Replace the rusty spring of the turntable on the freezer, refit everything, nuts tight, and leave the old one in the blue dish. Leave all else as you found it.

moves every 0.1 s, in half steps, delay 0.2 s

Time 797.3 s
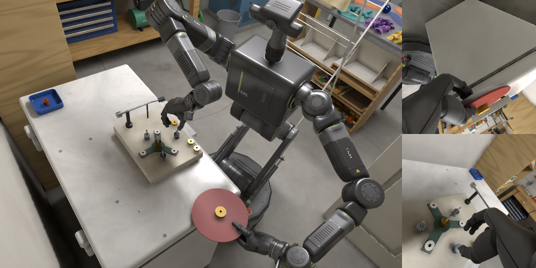C549 R493695426499600500408499540030t515524625i524569625m506569626r490541566l479539560e481615477 L551726346425476562518403485010t515465624i523440625m506440625r490457556l478459551e650690362

R466498478e495510493
R483498492
R496498499500500500500
hold
hold
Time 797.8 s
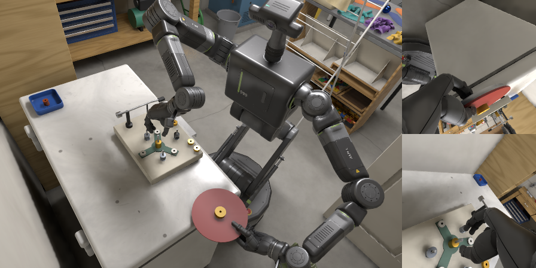C549 R481695417500600500408500540030t515524625i524569625m506569626r490540566l479539560e479618476 L551726345425476562518403485010t515465624i523440625m506440625r490457556l478459551e650690362

hold
hold
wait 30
R501518504
R502540502500498500500
R502558502500496500500
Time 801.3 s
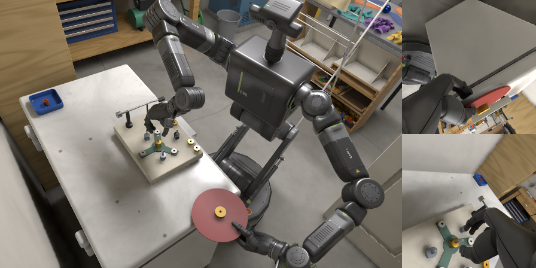C549 R481695417500600500408500540030t515524625i524569625m506569626r490540566l479539560e479618476 L551726345425476562518403485010t515465624i523440625m506440625r490457556l478459551e650690362

R499560504498494500500
R499550504
R499534504
R501516504500498502500
hold
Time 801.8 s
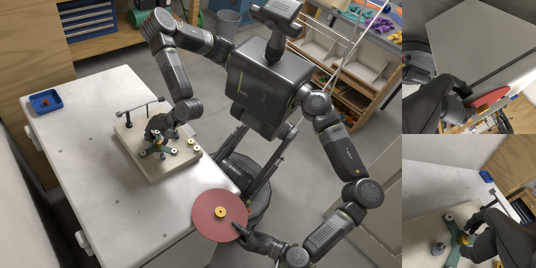C549 R481710417500600500407501537030t515524625i524569625m506569626r490540566l479539560e477625472 L551726345425476562518403485010t515465624i523440625m506440625r490457556l478459551e650690362

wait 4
Li495531482
Rt500507500i500495500m500495500
hold
Rt500507500i500495500m500494500
Rt500502499i500494500m500494500
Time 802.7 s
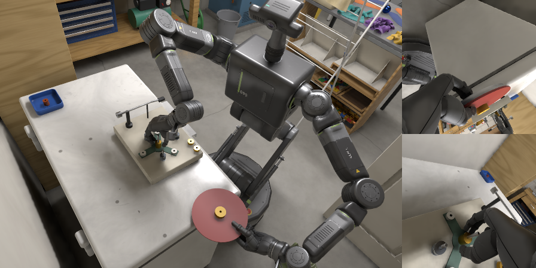C549 R481710417500600500407500536028t515525625i524568625m506568626r490540566l479539560e477626471 L551726345425476562518403485010t515465624i523440625m506440625r490457556l478459551e650690362

Rm500494500
Rt501506498i499498499m500498499
Rt501513497i499499499m500499498r500501498l500500498
Rt502517495i499497498m500497497r500500497
R500490502t501514496i499495498r500500497l501500497
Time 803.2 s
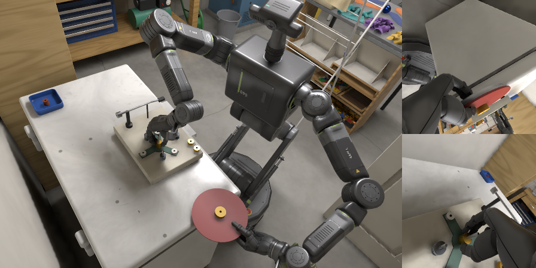C549 R481710417500600500407500536018t515529625i524562626m506562626r490540566l479539559e477626471 L551726345425476562518403485010t515465624i523440625m506440625r490457556l478459551e650690362

R500472502t501512497i499493498m500494498r500500497
R500450502r500500497l501501497
R501436504r500500497e512466519
R501434504
R501446504500494500500r500500497l500500498
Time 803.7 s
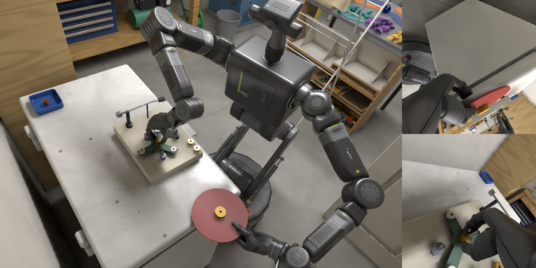C549 R481704417500600500407500536017t515532624i524564625m506563625r490540561l479540555e478622474 L551726345425476562518403485010t515465624i523440625m506440625r490457556l478459551e650690362

R503464505500484500500
R506480508500468500500
R508490510500452500500r500501498l500501498
R510496510500440500500
R508498510500436500500
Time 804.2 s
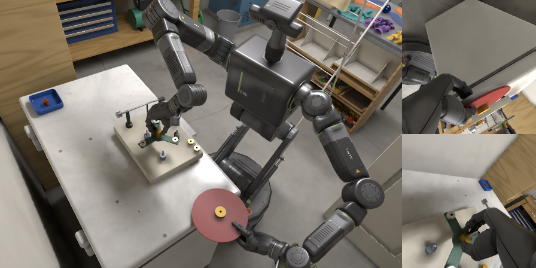C549 R482694418500600500402500520017t515532624i524564625m506563626r490540558l479540553e477617481 L551726345425476562518403485010t515465624i523440625m506440625r490457556l478459551e650690362

R508498510500434500500r499501499l500501499e479502557
R508498510498434500500
R508498508498436500500 Lm499525485
R505500505500444500500m500494497r500502499
R501502504500458500500
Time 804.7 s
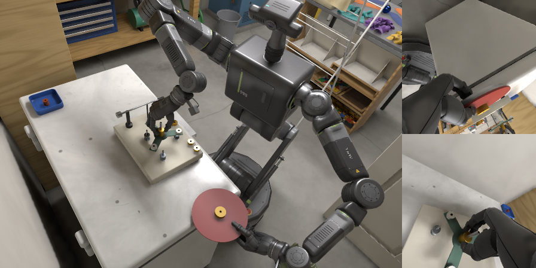C549 R485695419500600500407500463017t515532624i524564625m506563626r490541556l478542551e471620496 L551726345425476562518403485010t515465624i523440625m506440625r490457556l478459551e650690362

R501502504500476500500
R502500502498490500500
R502498502
hold
R499496504500500500500
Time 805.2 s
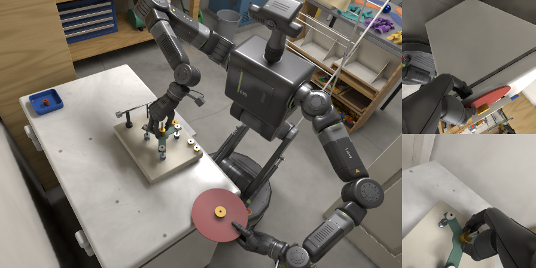C549 R485695420500600500420500440017t515531624i524563625m506563625r490543555l478542551e468623501 L551726346425476562518403485010t515465624i523440625m506440625r490457556l478459551e650690362

hold
hold
hold
hold
hold
hold
hold
hold
hold
hold
hold
Li495531483
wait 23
R501500504498498500500
R501504506498498498500
R501506506498498498500
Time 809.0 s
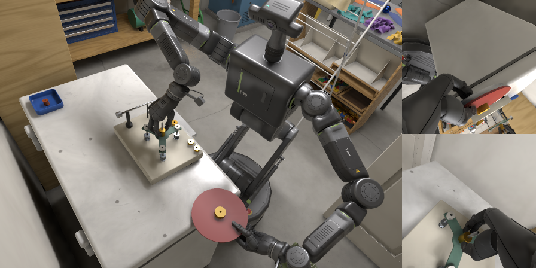C549 R485695420500600500420500440017t515531624i524563625m506563625r490543555l478542551e468623502 L551726345425476562518403485010t515465624i523440625m506440625r490457556l478459551e650690362

R499506504
R499504504498498500500
R499504504
hold
hold
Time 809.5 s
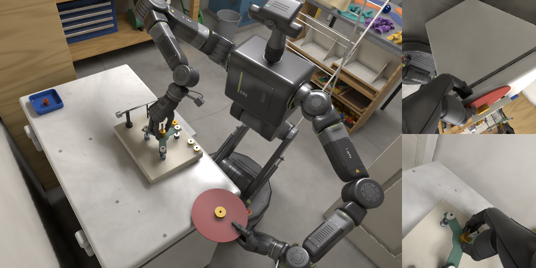C549 R485697420501600499421500439017t515531624i524563625m506563625r490543555l478542551e467624502 L551726345425476562518403485010t515465624i523440625m506440625r490457556l478459551e650690362

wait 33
R502500502
R502504502
R501508504
R501510504t500511497m499495499
R501514504e500502492
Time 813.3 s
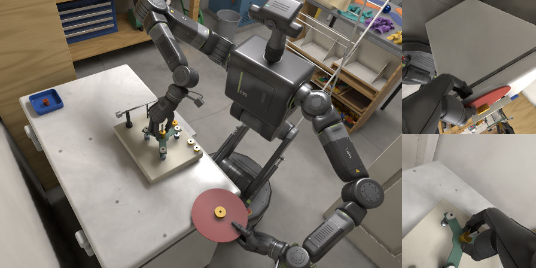C549 R485699420501600498421500438017t515531625i524563625m506563625r490543555l478542551e467625502 L551726345425476562518403485010t515465624i523440625m506440625r490457556l478459551e650690362

R500518502e500502490
R500516502
R501514504
R501506504
hold
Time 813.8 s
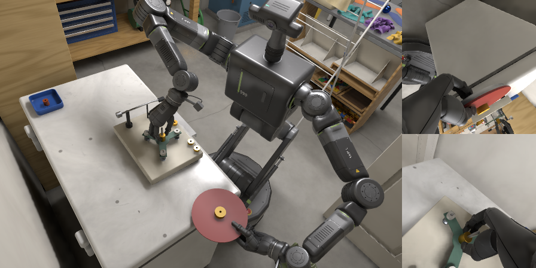C549 R485703420501600498421500438017t514532624i524563625m505563626r490543555l478542551e466626500 L551726345425476562518403485010t515465624i523441625m506440625r490457556l478459551e650690362

hold
hold
hold
Lt507454472
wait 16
Rt501511497m500494497
hold
hold
hold
hold
hold
hold
hold
hold
hold
hold
hold
hold
hold
hold
Ri499492497
hold
hold
hold
hold
hold
hold
hold
hold
hold
hold
hold
hold
hold
R500498502t501506499i499496499m500497499
Rt500501500i500499500m500499500
Rt500499500i500501500m500501500
Rt500499500i500502500m500502500
Rt500498500i500502500m500503500
Rt500498500i500503500m500503500
Rt500495499i500504500m500504500r500499502l500499501
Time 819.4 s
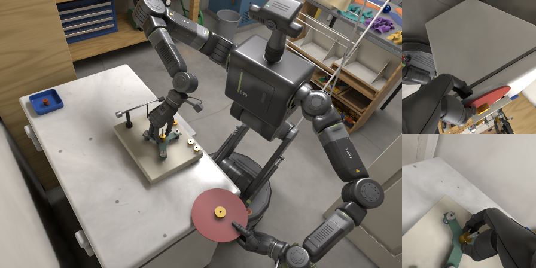C549 R485704420501600498421500438020t514529625i525564625m505564625r490543555l478542551e466627500 L551726345425476562518403485010t515465624i523440625m506440625r490457556l478459551e650690362

Rt501496499r500498506l501498505
Ri499502500m501502500r500498504l500498504
Rm501501500r500499507l501499506
R501490504l500499504
R501472504r500499504l501499504
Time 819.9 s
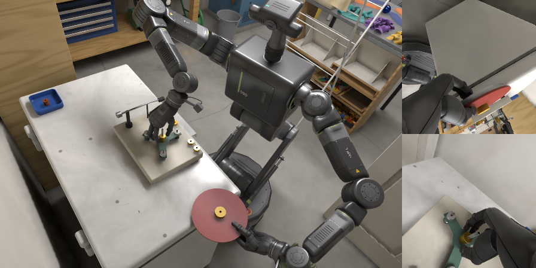C549 R485704420501600498421500438029t515524624i524569625m506569625r490541560l478540555e466627500 L551726345425476562518403485010t515465624i523440625m506440625r490457556l478459551e650690362

R499450504r500500502l500500502
R500430502500502500500
R506428501500512500500r500500501
R518444500500528500500e530458478
R529468498502552498500e542450442
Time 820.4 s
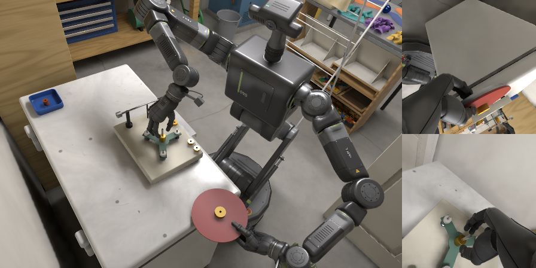C549 R485693420501600498420500440030t515524624i524569625m506569625r490540565l478539559e469622503 L551726345425476562518403485010t515465624i523440625m506440625r490457556l478459551e650690362

R538486496502578498500e554452408
R542494495502594500500e564460391
R544498496502602500500e568472390
R544498498502604498500e563486402
R544498498502604498500e557498412
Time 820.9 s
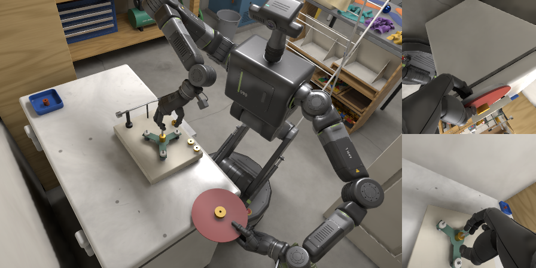C549 R493688419501600498401501487030t515524624i524569625m506569625r490540566l478539559e479612487 L551726345425476562518403485010t515465624i523440625m506440625r490457556l478459551e650690362

R542500497502604500500e550506425
R542500497502604500500e541512438
R544498498500604498500e532516448
R544498498500604498500e523516460
R544498498500606500500e515516471
